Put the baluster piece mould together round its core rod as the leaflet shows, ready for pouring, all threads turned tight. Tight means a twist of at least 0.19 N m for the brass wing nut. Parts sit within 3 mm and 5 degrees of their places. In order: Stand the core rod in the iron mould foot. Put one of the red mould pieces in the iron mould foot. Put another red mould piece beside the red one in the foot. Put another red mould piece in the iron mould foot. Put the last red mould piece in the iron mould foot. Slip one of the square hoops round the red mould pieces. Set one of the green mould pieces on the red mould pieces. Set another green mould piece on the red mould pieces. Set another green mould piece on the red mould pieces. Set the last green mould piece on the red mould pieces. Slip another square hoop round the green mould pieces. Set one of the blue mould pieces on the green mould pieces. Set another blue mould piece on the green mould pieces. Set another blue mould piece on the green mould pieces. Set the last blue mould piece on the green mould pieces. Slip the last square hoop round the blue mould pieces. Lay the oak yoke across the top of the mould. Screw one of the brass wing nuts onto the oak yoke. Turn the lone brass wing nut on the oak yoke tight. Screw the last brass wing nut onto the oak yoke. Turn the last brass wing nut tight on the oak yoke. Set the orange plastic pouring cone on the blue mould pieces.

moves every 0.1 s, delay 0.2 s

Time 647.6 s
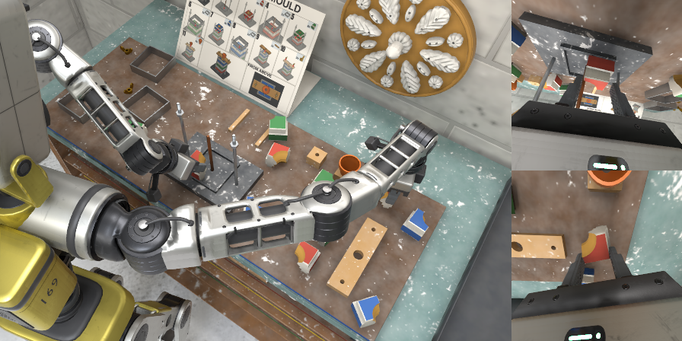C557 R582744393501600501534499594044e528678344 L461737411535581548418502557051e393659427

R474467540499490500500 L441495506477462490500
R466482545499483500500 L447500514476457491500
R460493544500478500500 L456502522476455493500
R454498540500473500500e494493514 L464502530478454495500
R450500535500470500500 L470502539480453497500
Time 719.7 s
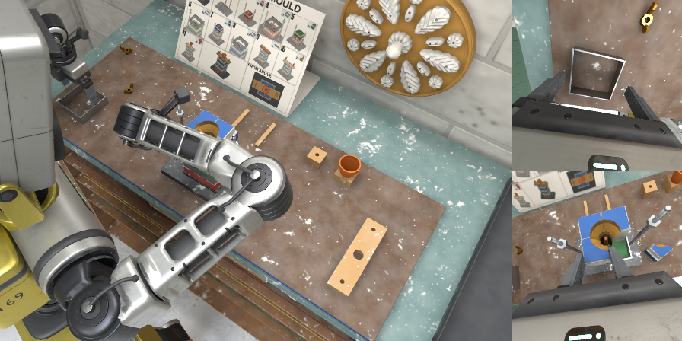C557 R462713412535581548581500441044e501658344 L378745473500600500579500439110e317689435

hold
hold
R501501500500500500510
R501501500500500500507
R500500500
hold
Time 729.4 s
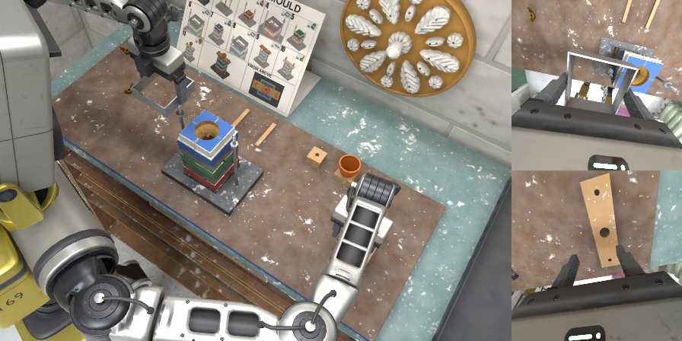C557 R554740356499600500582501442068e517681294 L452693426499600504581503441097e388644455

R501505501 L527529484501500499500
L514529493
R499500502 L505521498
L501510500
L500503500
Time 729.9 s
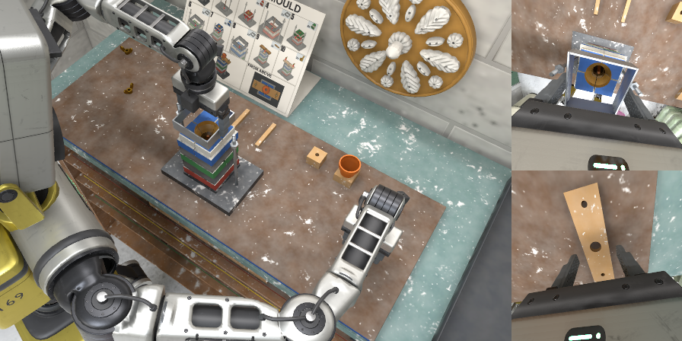C557 R559747355500600500582500442068e517684297 L472705414499600505581504442097e410645447

hold
hold
hold
R500507501 L500503501
R501515501 L500506501
R501520501499500500500 L500505502
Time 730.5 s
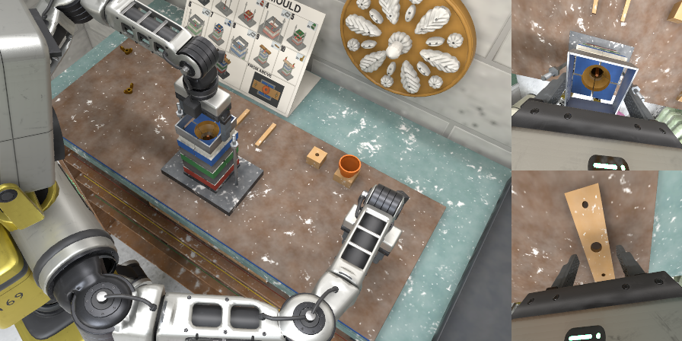C557 R559747356500600500582500442068e517685297 L472708414499600505581504442097e410646447

R500520500 L500502503
R500515500 L499502502499500499500
R500509500 L499504501497500499500
L500506500497500500500
R500501500500500500474 L500507500497500500500
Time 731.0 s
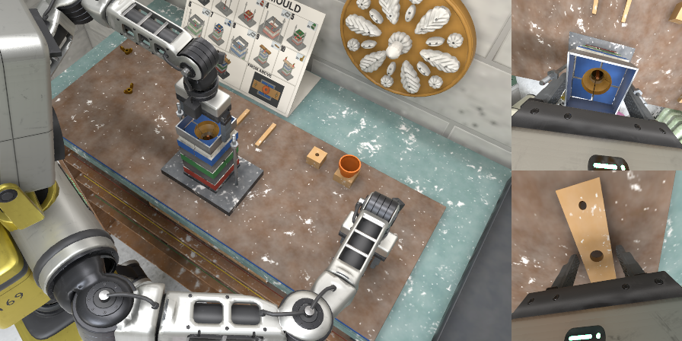C557 R559757356500600499582500442068e516688300 L472710415500600505581503442097e410648448

L500509499
L500509500
L500506500
hold
hold
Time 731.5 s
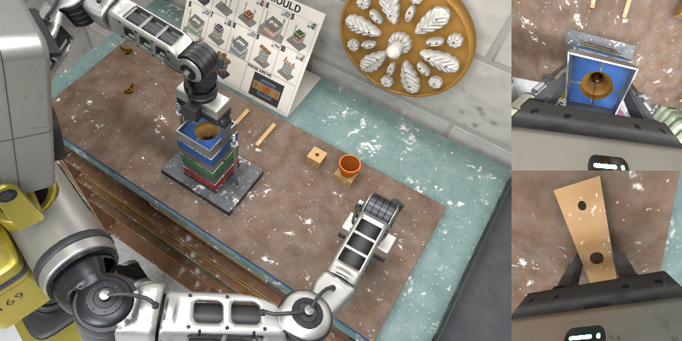C557 R559758356500600499582500442053e516689300 L472714415500600501581500441097e410651449

L500500500500500500500
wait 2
L500500499500500500510
L500500499500500500508
L500500500
hold
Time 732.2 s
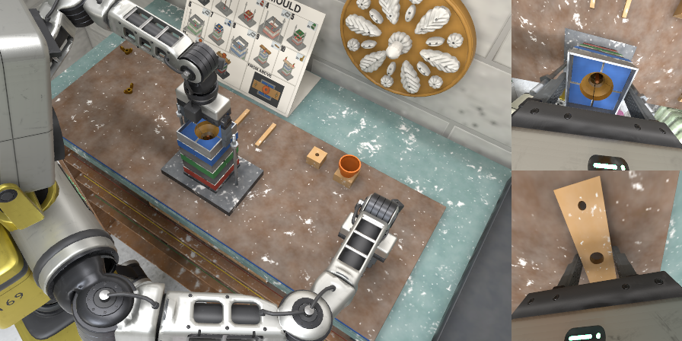C557 R559758356500600499582500442053e516689300 L472715415500600500581500442107e409651450

R500497500 L500496501
R499491501 L500490501
R493478505 L498476503
R485464510 L495457507
R475457516 L489452518500498500460
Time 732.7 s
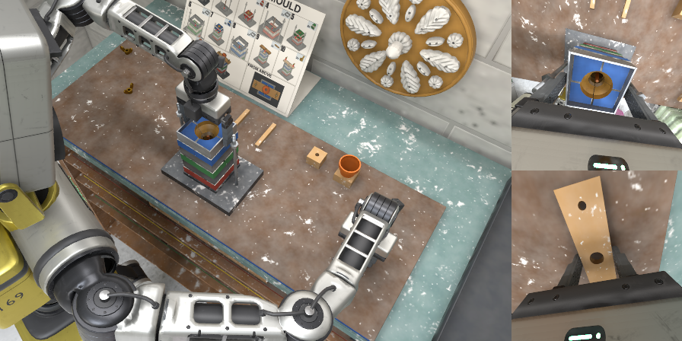C557 R559756356500600499582500442053e516688300 L472713415500600500581500441105e409650449

R466458522500500500500 L478461533500496500460
R460461527 L471480545500489500460
R457462529 L467502551500479500462e457505516
R457464528500499500500 L466517552500472501500e457510515
R457464528500496500500 L467523551500469501500
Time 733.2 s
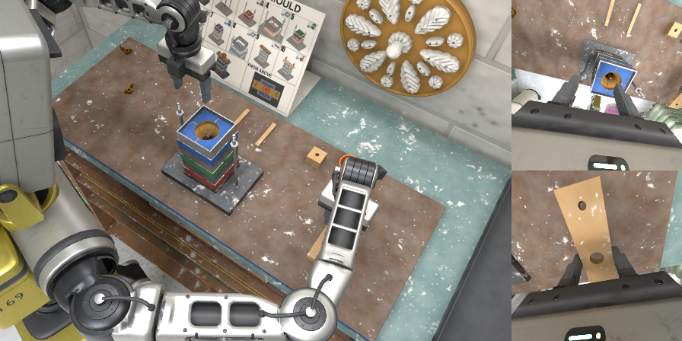C557 R544735366501600500582499442053e517680299 L463693429501600500586499449065e395645453

R458463528500489501500 L468525551500466500500
R459462528500480501500 L467527551500464500500
R459461528500472501500 L467527550501463500500
R459461527500468500500e491473530 L468527550501462500500
R458463527500464500500e488469529 L468526550501462500500
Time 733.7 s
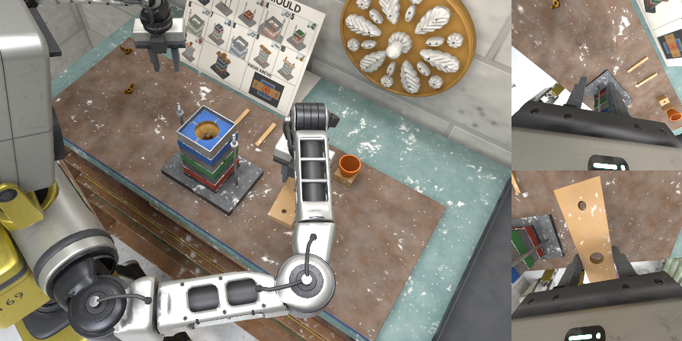C557 R520714382501600500590499457053e516671311 L445705457500600499600500508037e373653460

R457465528500461501500e484468531 L467526550500463501500
R455472530499458501500e480473535 L467526550500464500500
R452479532500456500500e477479537 L468526550501465500500
R449487533500457500500e474482537 L468526551501468500500
R450492534500460500500e472489538 L468525551501472500500
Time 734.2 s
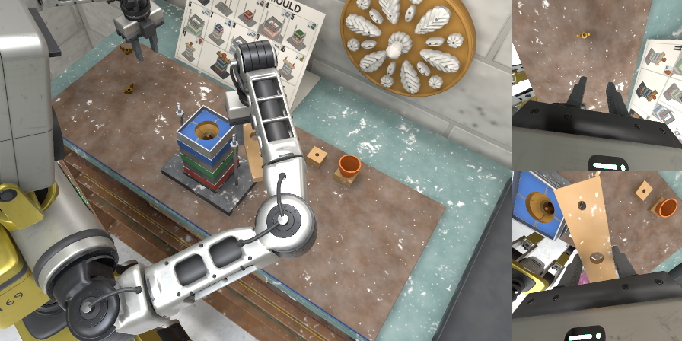C557 R497695398500600499596500528053e509656329 L427720486500600500569500572037e359663461

R458503528500469501500e477499532 L468525551501478500500
R472517518500482501500 L468525551500487500500
R487522509501492500500 L471527547500495500500
R495516504501497500500 L476532540501499500500
R498509501 L483531529
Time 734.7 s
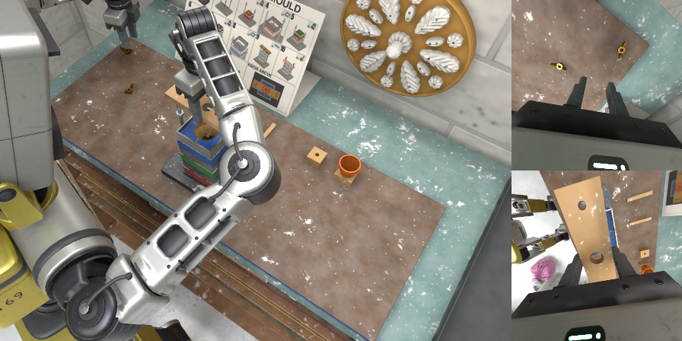C557 R473694414501600499561500580053e496652347 L409734514500600500528500596037e360669462

L492524515
L499514505
L502505501
hold
L501500500
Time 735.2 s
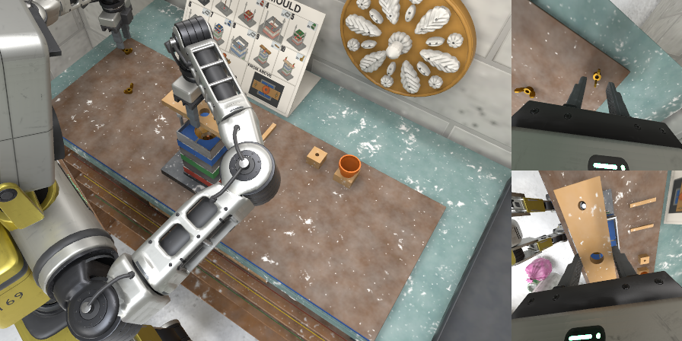C557 R471699415501600500558500581053e497655348 L400748527500600500527500596037e371677464

hold
hold
R500502500 L501507500
R500504500 L500514500499500500500
R500506500 L500518500
R500506500 L500517500
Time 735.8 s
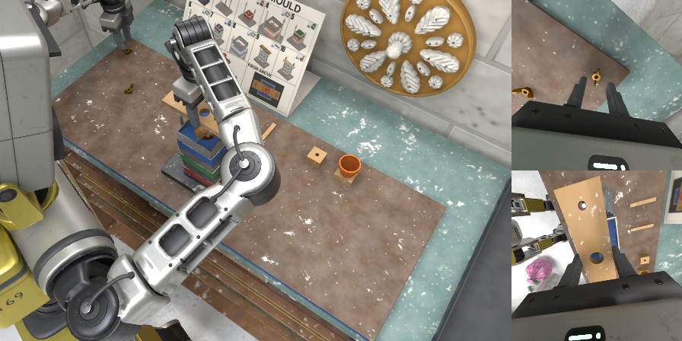C557 R471699415501600500558500581053e497655348 L401750528500600501528499596037e371678464

R499508500 L500513500
R499510500 L500508500
R500512500 L500504500
R500512500 L500501500500500500471
R500511500
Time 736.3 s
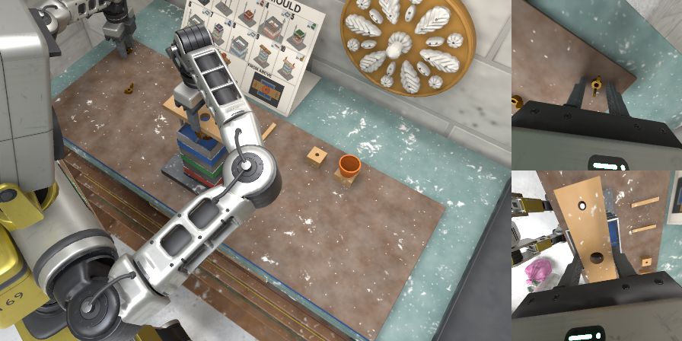C557 R471704415501600500559500581053e497657348 L401757527500600500528500596037e375682464

R500508500
hold
hold
R500500500
hold
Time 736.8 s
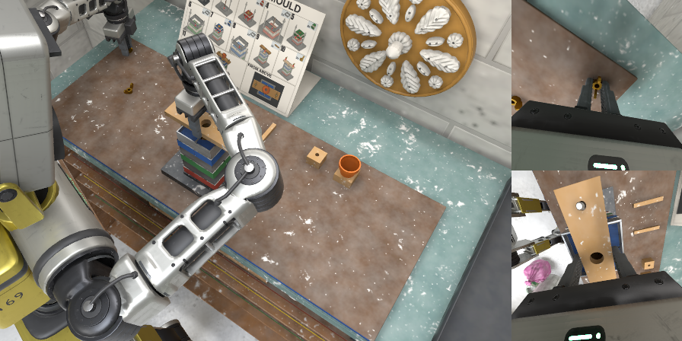C557 R471709415501600500559500581053e498659348 L401758527500600500528500596016e375683463

hold
R500500500500499500510
R500500500500499500508
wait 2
R500497500 L500496500
R502490500 L501490498
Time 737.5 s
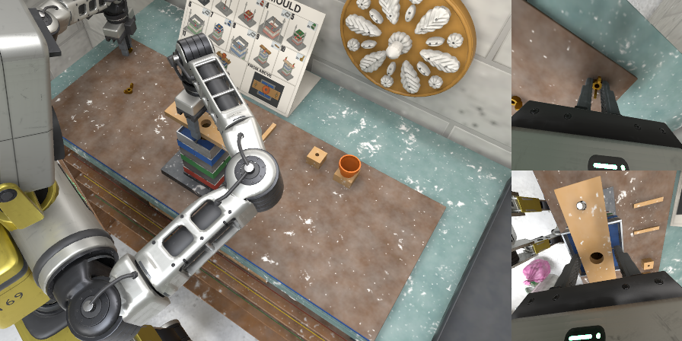C557 R471709415501600500558500582061e498660348 L401758527500600500528500596016e375683463

R511480499 L506480491
R526472498 L514469481
R540473497500501501507 L521464470500503500500e474470496
R554484497 L528467460500511500500e478475496
R563498497500504499500 L533472453499519500500
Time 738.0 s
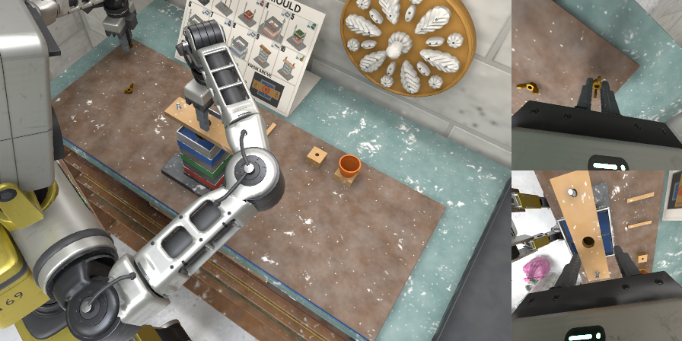C557 R482698414500600500558500581068e499655345 L406745520500600500529500596016e365672463

R565510497502513498500 L535473450499527500500
R564520498505526497500 L535473450499533500500
R562528499508539497500 L536473450499536500500
R559533499510547497500 L536473450499539500500
R558535499512552498500 L536473451500541500500
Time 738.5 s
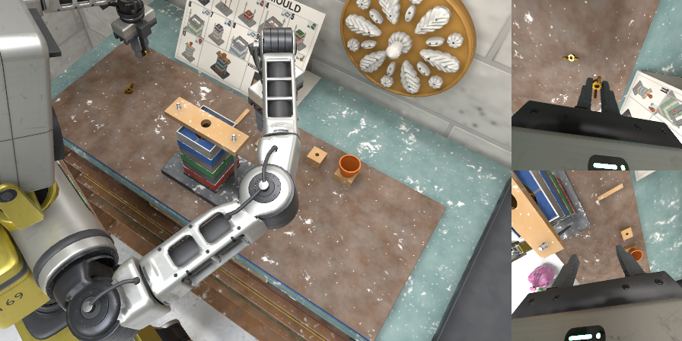C557 R513702413503600504579495561068e504658340 L423731495501600500568499573016e360666462

R557535500514553500500 L535472451500542500500e521484500
R558535500515551502500 L535472450499543501500e526481499
R555537500514545503500 L535473450499544501500e530483498
R547541499511535502500 L535473451499543500500e532483496
R534540500508524502500 L535473452499541500500
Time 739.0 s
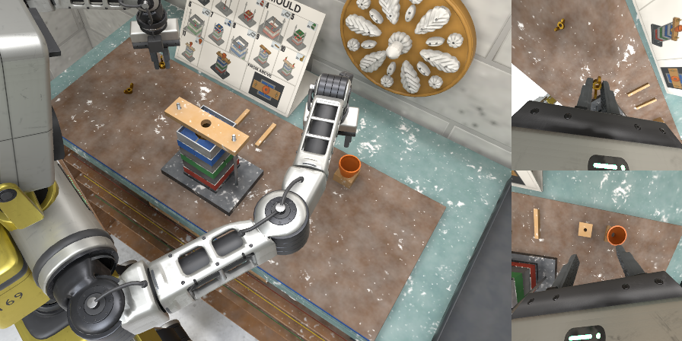C557 R545721412514597520595493469068e509669334 L442716468500600501600500502016e369658461

R519530501505513501500 L535473451499540500500
R507518501 L536474450499539500500
R501508502501501499500 L536476450500537500500
L536479449500533499500
L536482449499528500500e544487476
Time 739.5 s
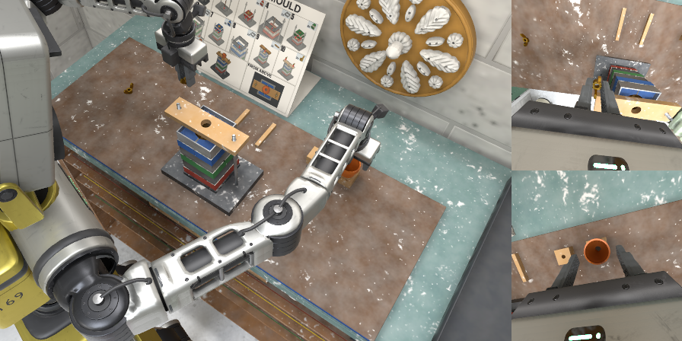C557 R558737411518595525581500442068e507680338 L462701440500600500572500431016e389650457

R500500500 L537484449499520500500
L538486448500510499500
L534494452
L524510465
L515521480
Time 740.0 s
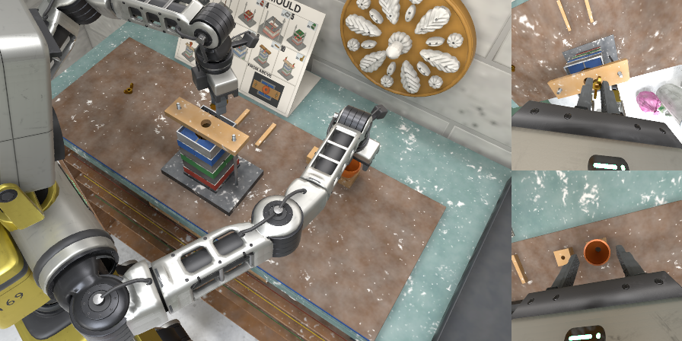C557 R558737411518595525581500442068e507680338 L482692411500600500540500408016e414643442

L507519492
L502511498
hold
hold
L500500500
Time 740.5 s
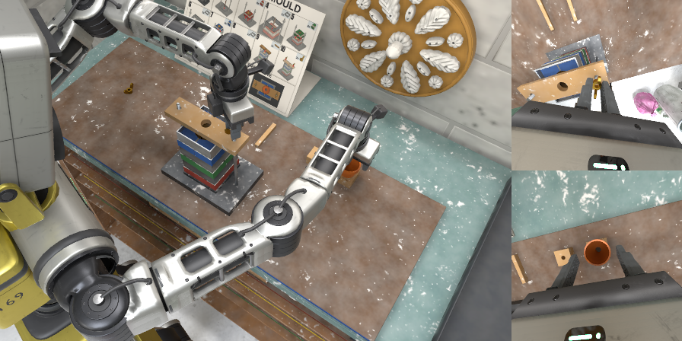C557 R558737411518595525581500442068e507680338 L487699403500600500541500409016e423646436

hold
L500501500
L500503501
L500505501
L500506501
L500506500
L500508500
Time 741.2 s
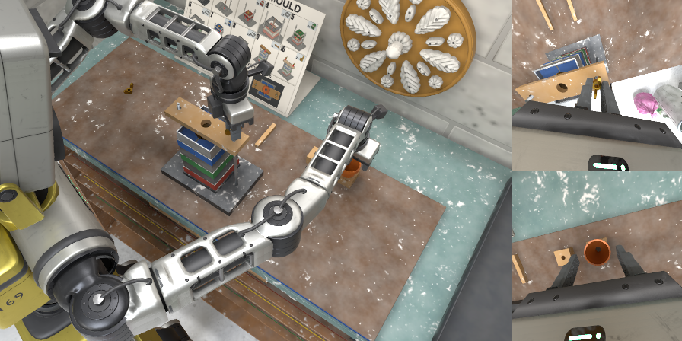C557 R558737411518595525581500442068e507680338 L487701403500600500541500409016e423647436

L500508500
L500504500
L500501500500500500500
hold
hold
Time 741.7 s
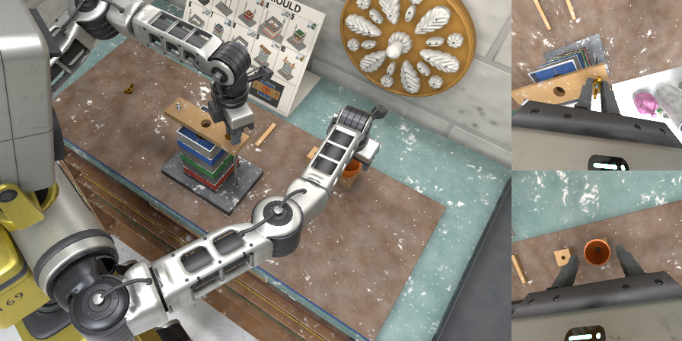C557 R558737411518595525581500442068e507680338 L487704403500600500541500409016e424648437

L500500501500523500500
L500500501500546500500
L500500500500553500500
L500500500500554500500e502506502
L500500500500554500500
R500500500 L500500500500550500534
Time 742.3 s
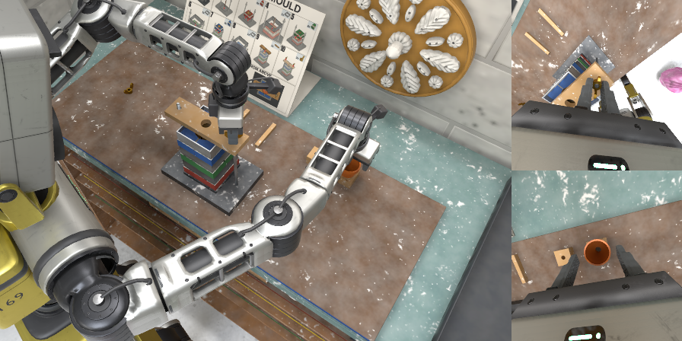C557 R558737411518595525581500442068e507680338 L487704403500600500487500401016e424651438

L500500500500531500500
L500500500500511500500
hold
L500500502500499500500
L499496514500494500500
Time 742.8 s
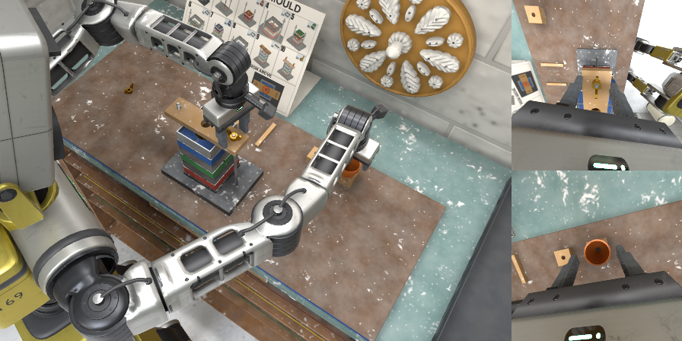C557 R558737411518595525581500442068e507680338 L487704403500600500427500432050e425654439

L499493526500489500500
L503495525500487500500
L507498518500487500500
L513500509500487500500
L518500502500488500500
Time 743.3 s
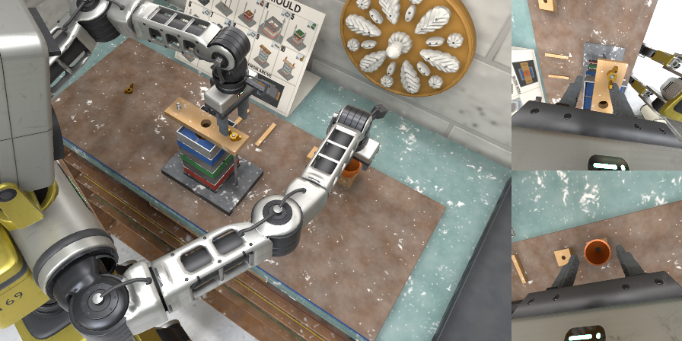C557 R558737411518595525581500442068e507680338 L488702412500600500436500423050e422653441

L518500493500488500500
L514500486500487500500
L505501483500487500500
L495501484500487500500
L484500488500487499500
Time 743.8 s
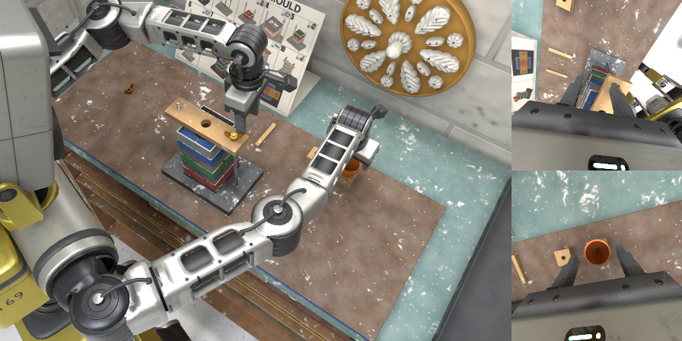C557 R558737411518595525581500442068e507680338 L496702411500600499457499410050e428654435

L477500495500487500500
L475500503500488500500
L476500509500488500500e480493515
L483500515500487501500
L493499517500487501500
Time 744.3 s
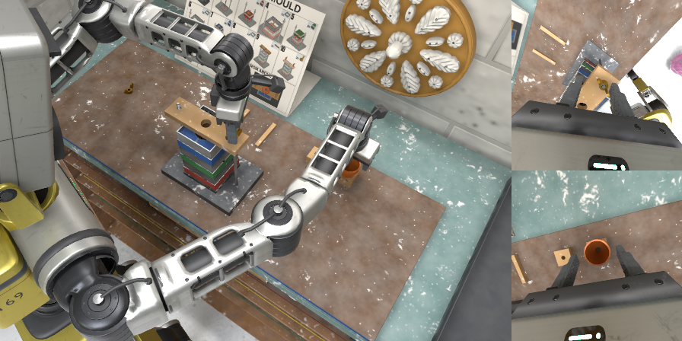C557 R558737411518595525581500442068e507680338 L486702407501600500483500402050e420650441

L503500516500488500500
L512500513500487500500
L518501506500487500500
L520501498500488500500
L515500490500488500500
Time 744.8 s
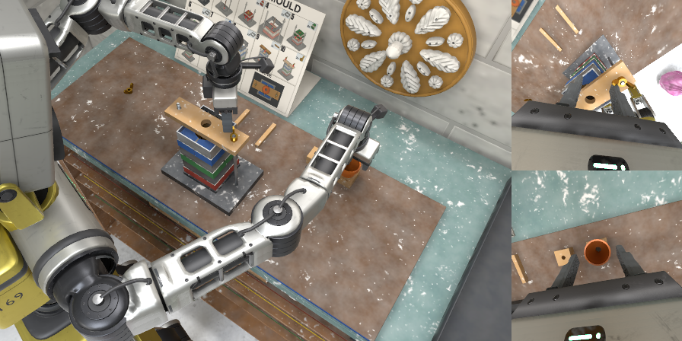C557 R558737411518595525581500442068e507680338 L485702415500600499505499400050e419650443

L507500484500487500500
L496500482501487499500
L486500482501487500500
L478500487500487500500
L475500492499488500500
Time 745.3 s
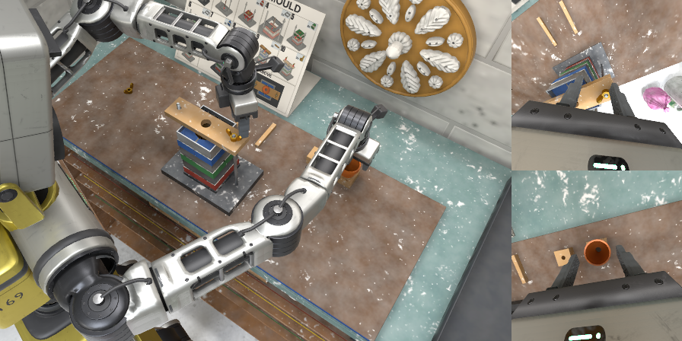C557 R558737411518595525581500442068e507680338 L490702409500600500529500404050e424649437

L477500501499488500500
L483500509500487500500
L492500515500487500500
L501500517500488501500
L510500516500487501500
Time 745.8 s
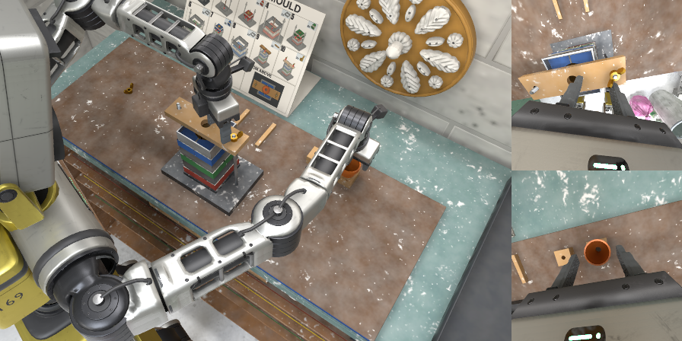C557 R558737411518595525581500442068e507680338 L479703407501600500552499415050e416646443

L517501511500487500500
L518501502500488500500
L515500493501488500500
L508500484501487500500
L501500478500487499500
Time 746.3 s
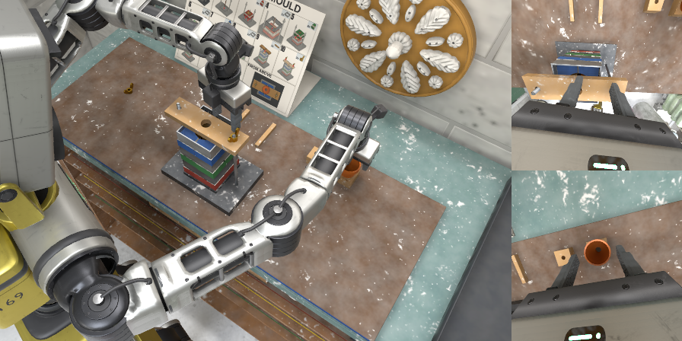C557 R558737411518595525581500442068e507680338 L484703413500600499571500430050e418647442

L492500477500487499500
L485500479500488500500e495488497
L481500486500488500500
L480500494500487500500
L484500506499487500500
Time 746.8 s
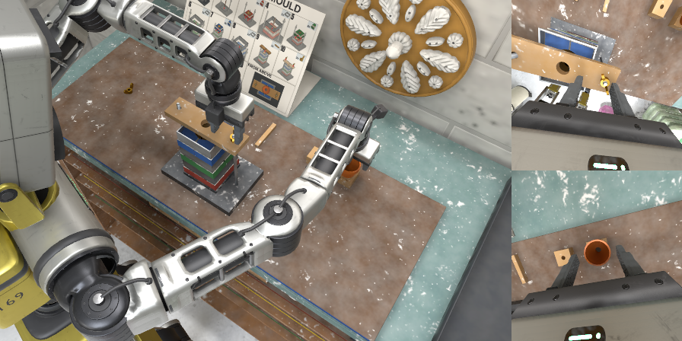C557 R558737411518595525581500442068e507680338 L483703403500600500586500449050e420644438

L490500514499488501500
L498500519500488501500
L505500519501487500500
L512500514500487500500
L516500505500487500500
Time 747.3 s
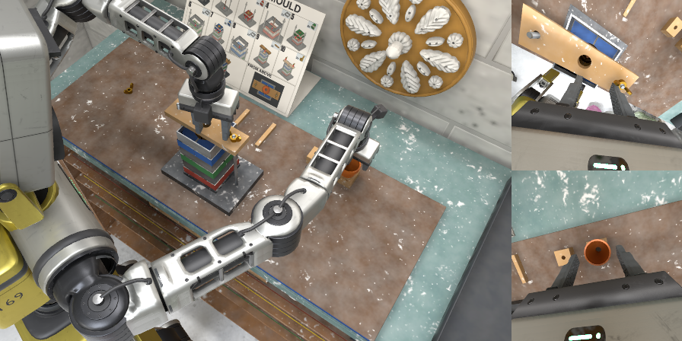C557 R558737411518595525581500442068e507680338 L476703406500600499596500471050e414641441

L516501493500487500500
L514501484500487500500
L508500477501488500500
L504501476501489500500
L506504490500493499500
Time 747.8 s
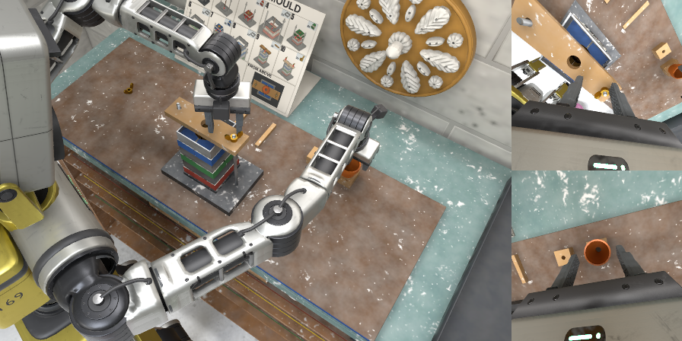C557 R558737411518595525581500442068e507680338 L484703406500600499600500496049e419642437

L511507507
L508506510
hold
L500500500500500500500
hold
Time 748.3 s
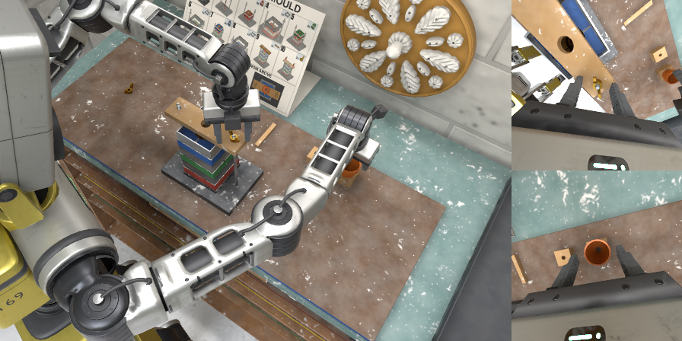C557 R558737411518595525581500442068e507680338 L488705403500600500600500507050e423642434

L500500500500500500460
L500500499500500500460
L500500499500500500460
L500500500500500500488
hold
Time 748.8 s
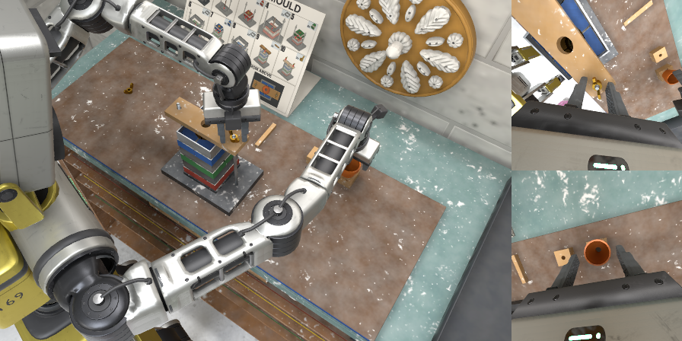C557 R558737411518595525581500442068e507680338 L488705403500600500600500508020e423642434

hold
L500500500500504500500
L500500500500523500500
L499500500500543500500
L499500500500552500500
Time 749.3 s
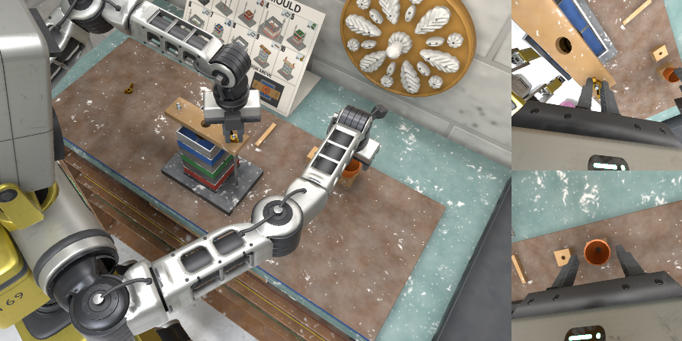C557 R558737411518595525581500442068e507680338 L488705403500600500600500500015e423642434

L499500500500553501500
L500500500500553501500
L500500500499553500500
L500500501499554500500
L500500501500553500500e501506502
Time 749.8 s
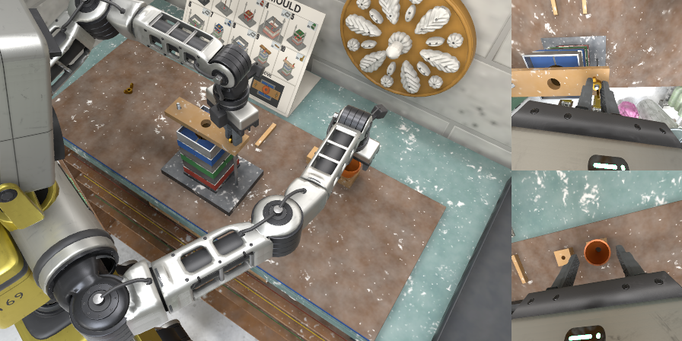C557 R558737411518595525581500442068e507680338 L488705403500600500547500412015e424649437

L500500501500548500500
L500500501500543500500
L500500500500538500500
L500500500500533500500
L500500501500527500500
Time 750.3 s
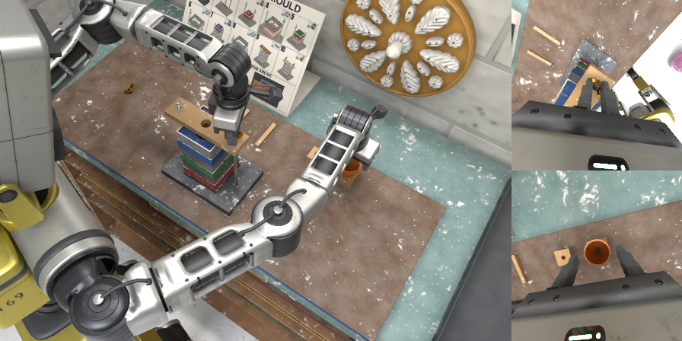C557 R558737411518595525581500442068e507680338 L488705403500600500469500405015e424652438

L500500501500521500500
L500500501500513500500
hold
hold
L500500501500502500532
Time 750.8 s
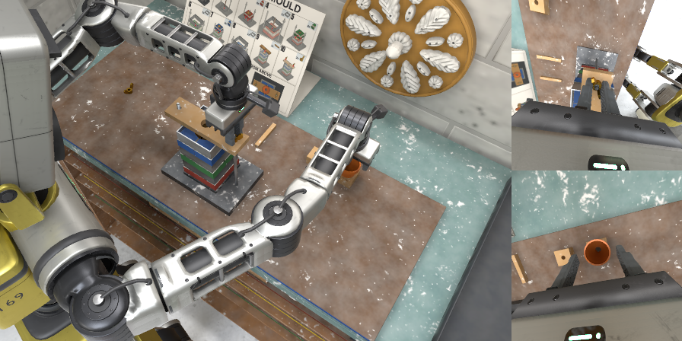C557 R558737411518595525581500442068e507680338 L488705403500600500438500422016e425654439

hold
hold
hold
L499499499
L499494500
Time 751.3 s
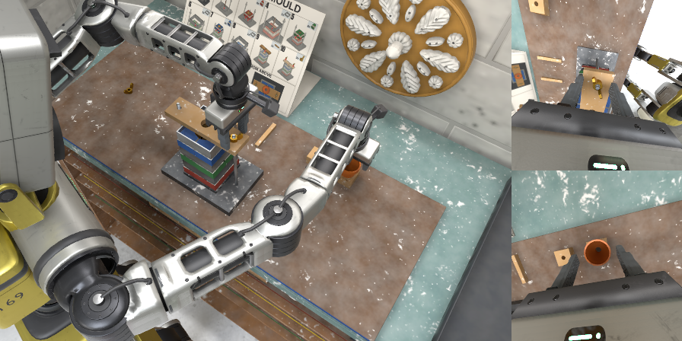C557 R558737411518595525581500442068e507680338 L488705403500600500437500423048e425654439

L497487503
L488478512
L478473523500501500489
L467481534
L460494541500500501500
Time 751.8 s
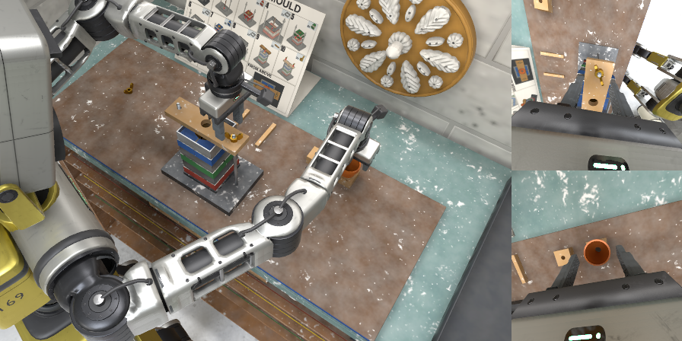C557 R558737411518595525581500442068e507680338 L484698407500600500436500423042e422652440

L457501544e453503528
L457504545500498501500e449505525
L457508544500491500500
L458513543500482500500
L460521541500473501500
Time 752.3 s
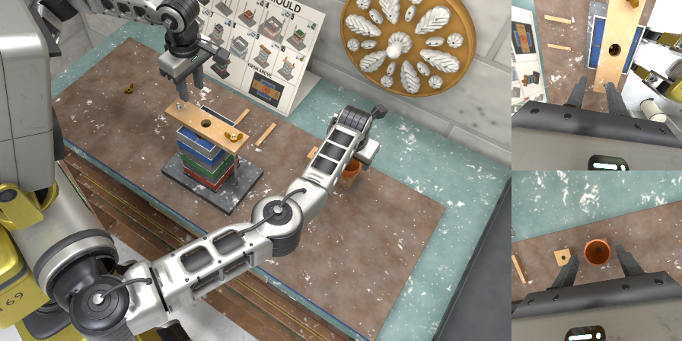C557 R558737411518595525581500442068e507680338 L459697433501600500441500420037e392653458

L462528540500467501500
L463531538500463501500
L464533537500461501500
L464534537501460501500e460515498
L464534537501459500500
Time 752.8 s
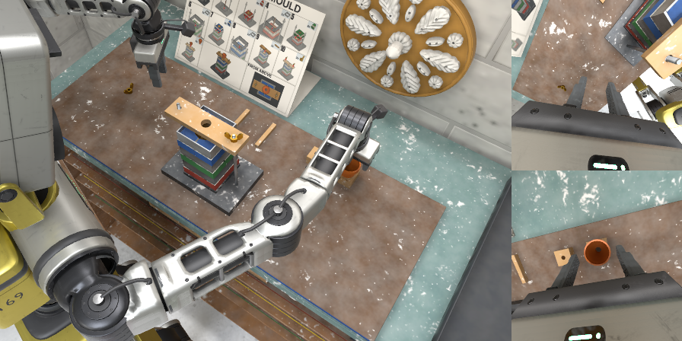C557 R558737411518595525581500442068e507680338 L440710453500600499493499400037e371662462

L464533537501460500500
L464533537500461501500
L464534537500464500500
L465535536501468500500
L471538530501476500500
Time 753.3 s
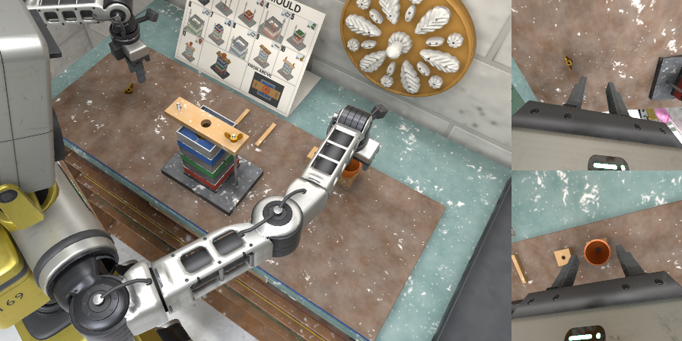C557 R558737411518595525581500442068e507680338 L420729474500600499564499423037e351671460

L479538522501484500500
L487530513500491500500
L494519505500496500500
L499508501
hold
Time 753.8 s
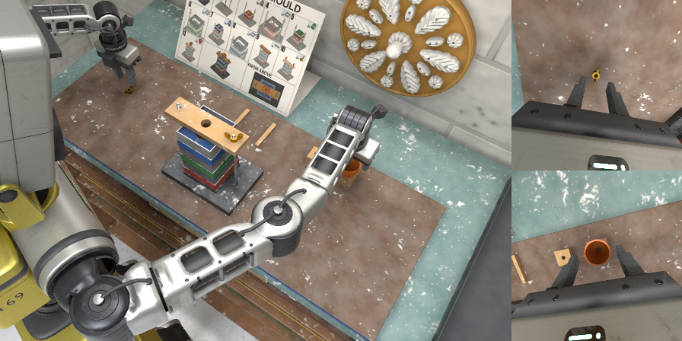C557 R558737411518595525581500442068e507680338 L408747487500600499587500450037e344676457

L501500500
hold
L500501500
L499507500
L499513499
L500517499e505500503
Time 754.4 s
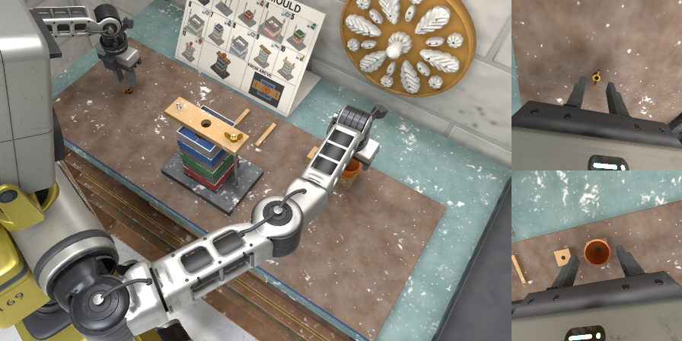C557 R558737411518595525581500442068e507680338 L408749487500600500587500450037e344677458

L500517499e504500502
L500513500e504501502
L500508500
L500504500
hold
